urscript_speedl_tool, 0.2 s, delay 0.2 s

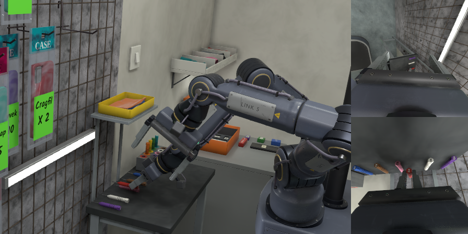R -69 670 1463, -67 71 24, -34 0 -94, 14. L -6 423 1077, -45 87 22, -82 -50 28, 110. Base. Camera 713, 3 28 96, 99 -10 0

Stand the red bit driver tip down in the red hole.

speedl(in_tool([-0.009, -0.021, -0.028, -0.02, -0.02, 0.27]), a=5) # right
rq_move(228) # right
speedl(in_tool([0.000, 0.000, 0.000, 0.00, 0.00, 0.00]), a=5) # left
rq_move(0) # left
set_base([0.000, 0.000, 0.00])
